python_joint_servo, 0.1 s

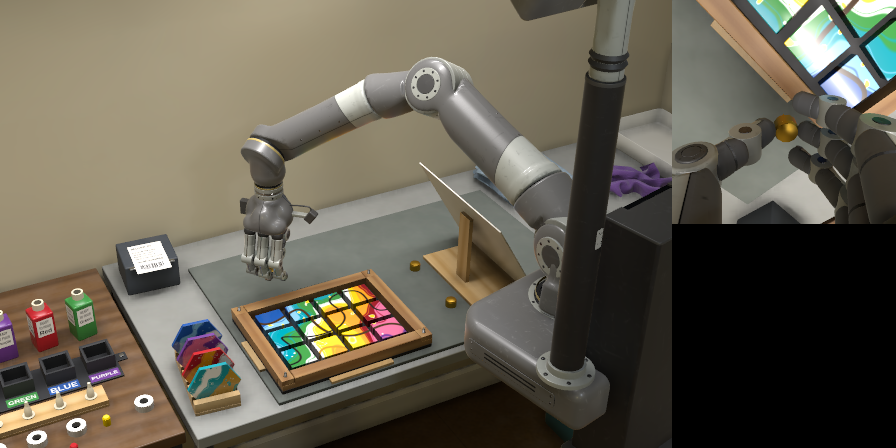R joints 6 62 35 71 -55 67 -106, 719 162 113, 0 0 -100, -52 85 0, 20, tips 0 -20 175, 30 16 177, 0 23 179, -30 16 177. Torso joints 838. Base. Camera -825 1214 1363, 67 -53 -52, -63 -78 -1
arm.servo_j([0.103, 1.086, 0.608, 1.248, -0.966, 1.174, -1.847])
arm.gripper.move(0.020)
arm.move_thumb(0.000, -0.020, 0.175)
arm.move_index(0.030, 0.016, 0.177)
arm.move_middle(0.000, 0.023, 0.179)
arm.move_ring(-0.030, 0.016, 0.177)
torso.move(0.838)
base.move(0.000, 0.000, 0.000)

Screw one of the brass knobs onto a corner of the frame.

arm.servo_j([0.065, 1.113, 0.646, 1.214, -1.017, 1.207, -2.157])
arm.gripper.move(0.005)
arm.move_thumb(0.000, -0.014, 0.173)
arm.move_middle(0.000, 0.014, 0.176)
arm.move_ring(-0.030, 0.017, 0.177)
